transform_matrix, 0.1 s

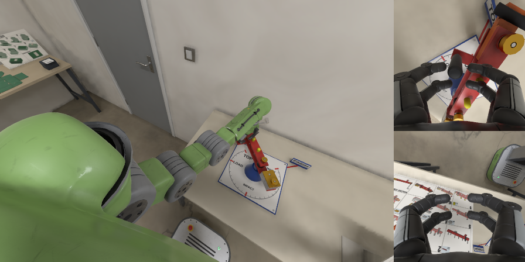R 215 -649 242, 0 0 -100, -30 95 0, 28, tips 18 -22 130, 18 22 130, -18 22 130, -18 -22 130. L 639 41 170, -1 0 -100, 86 -51 -1, 35, tips 18 21 130, 18 -30 130, -18 -20 131, -18 20 131. Base. Camera 98 35 854, 52 31 -79, 51 -86 0
right matrix: -0.955 -0.298 0.000 0.215 -0.298 0.955 0.003 -0.649 -0.001 0.003 -1.000 0.242; gripper: 0.028; thumb: 0.018 -0.022 0.130; index: 0.018 0.022 0.130; middle: -0.018 0.022 0.130; ring: -0.018 -0.022 0.130
left matrix: 0.512 0.859 -0.007 0.639 0.859 -0.512 0.004 0.041 0.000 -0.008 -1.000 0.170; gripper: 0.035; thumb: 0.018 0.021 0.130; index: 0.018 -0.030 0.130; middle: -0.018 -0.020 0.131; ring: -0.018 0.020 0.131
base: 0.000 0.000 0.000

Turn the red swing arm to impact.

right matrix: -0.955 -0.298 0.000 0.215 -0.298 0.955 0.002 -0.649 -0.001 0.002 -1.000 0.242; index: 0.018 0.023 0.131; middle: -0.018 0.022 0.131; ring: -0.018 -0.022 0.131
left matrix: 0.512 0.859 -0.007 0.639 0.859 -0.512 0.004 0.042 0.000 -0.008 -1.000 0.169; gripper: 0.031; index: 0.018 -0.025 0.130; middle: -0.018 -0.021 0.131; ring: -0.018 0.021 0.131
